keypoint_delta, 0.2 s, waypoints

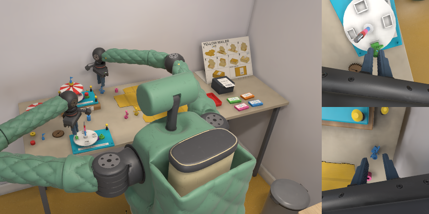R -328 1077 1756, 0 100 0, -68 0 73, 32. L -380 1061 1241, 4 100 6, -20 7 -98, 11. Camera 1155, 4 58 82, 100 -6 0

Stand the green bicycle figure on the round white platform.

R500499500 L506501509493499498489503478
